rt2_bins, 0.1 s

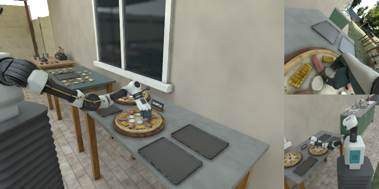R 461 -589 42, 0 0 -100, -50 -87 0, 18, tips 17 23 124, 15 69 125, 6 44 68, -10 41 60, -21 40 55. Base. Camera -453 -925 585, 87 35 -36, 37 -93 0

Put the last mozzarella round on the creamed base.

0 128 128 128 128 128 128 209 127 126 128 129 130 128 128 128 128 128 128 128 128 128 128 128 128 128
